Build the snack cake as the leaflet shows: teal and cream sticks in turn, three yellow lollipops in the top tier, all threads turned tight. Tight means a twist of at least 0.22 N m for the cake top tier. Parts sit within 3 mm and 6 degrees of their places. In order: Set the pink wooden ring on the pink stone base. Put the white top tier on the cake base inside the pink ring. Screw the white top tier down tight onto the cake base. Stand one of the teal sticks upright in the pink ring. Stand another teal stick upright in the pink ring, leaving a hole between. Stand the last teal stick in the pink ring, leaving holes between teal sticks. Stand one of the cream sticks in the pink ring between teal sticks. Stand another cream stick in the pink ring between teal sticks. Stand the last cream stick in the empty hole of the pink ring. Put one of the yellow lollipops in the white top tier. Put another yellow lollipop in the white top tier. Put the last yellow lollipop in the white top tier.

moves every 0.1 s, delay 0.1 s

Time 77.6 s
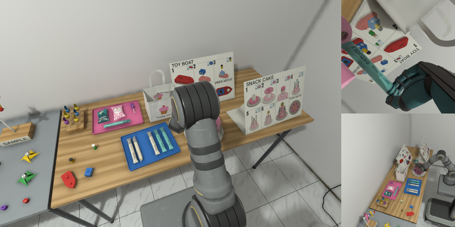C548 R534631398588500548452503588016t513524605i518553605m504553606e512559313

hold
hold
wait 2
R500502501
R500504501501500501500
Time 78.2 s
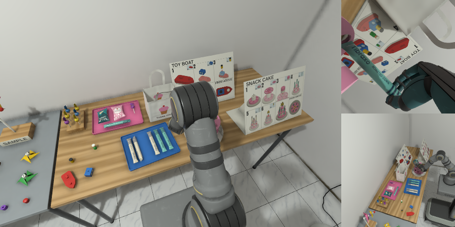C548 R534632398588500548452503588016t513524605i518553605m504553606e512560314

R501506501
R501507501
R501508501
R501508501
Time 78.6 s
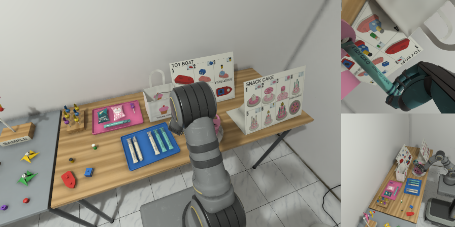C548 R534634398588501548452502588016t513524605i518553605m504553606e511561315

R500508500
R500508500
R500508500
R500507500
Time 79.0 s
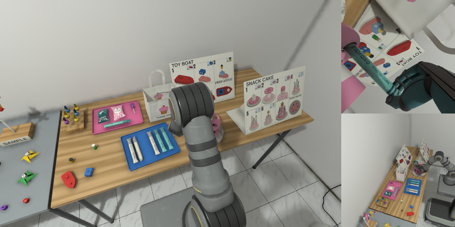C548 R534636398588500548452502588016t513524605i518553605m504553606e511563317

R500507500
R500507500
R500507500
R501507500
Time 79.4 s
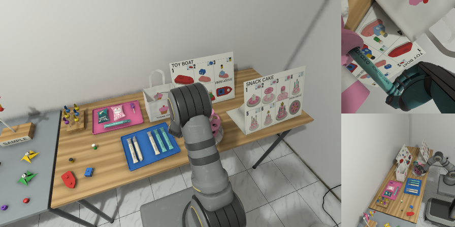C548 R534639398588500548452502588016t513524605i518553605m504553606e510564318

R501508500
R501508500
R500508501
R500507501
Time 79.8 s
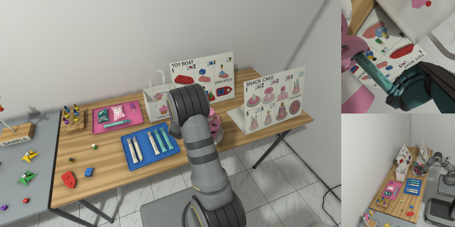C548 R534641398588500548452502588016t513524605i518553605m504553606e509566320

R500508500
R500507500
R500507500
R500507500
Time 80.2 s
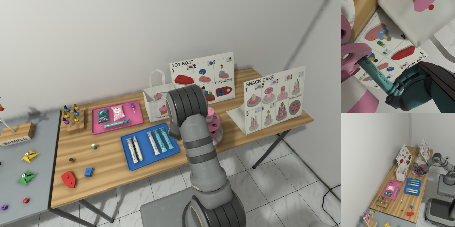C548 R534644398588500548452502588016t513524605i518553605m504553606e509568321

R500507500
hold
hold
hold
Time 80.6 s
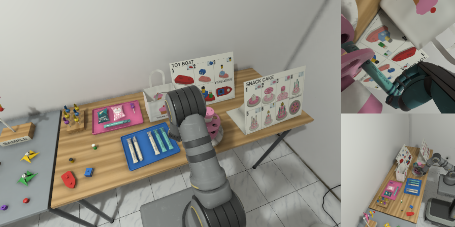C548 R534646398588500548452502588016t513524605i518553605m504553606e508570322

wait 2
R501504500
R502507500
R502511500e502509507
R501512500
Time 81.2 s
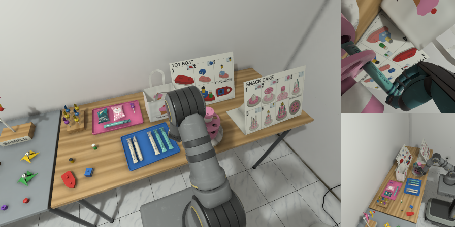C548 R534647398588500548452502588016t513524605i518553605m504553606e508570323

R501514500
R500516500
R500517500
R500517500
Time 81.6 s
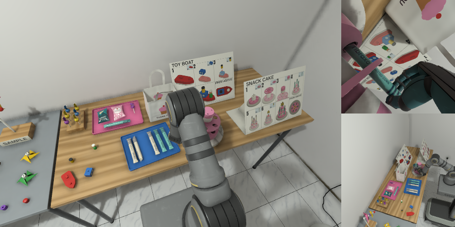C548 R535651398588500548452502588016t513524605i518553605m504553606e508574325

R500512501
hold
hold
hold
